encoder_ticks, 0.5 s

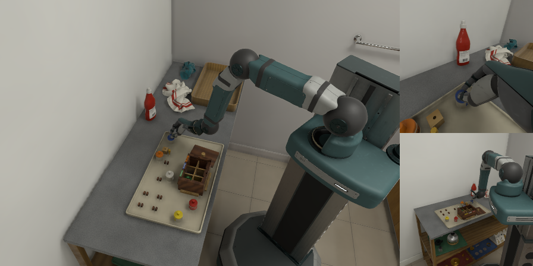R joints 80 79 90 -42 52, 204 -608 58, 54 -33 -77, -49 -87 3, 0, tips 15 38 124, 16 59 125, 7 44 69. Torso joints 771. Base. Camera 810 160 1047, -51 -49 -70, -74 67 6
2958,2949,3074,1564,2643,0,15,38,124,16,59,125,7,44,69,771,0,0,2048

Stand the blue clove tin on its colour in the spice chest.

2958,2899,3119,1570,2643,0,16,48,120,18,49,121,7,44,64,771,0,0,2048
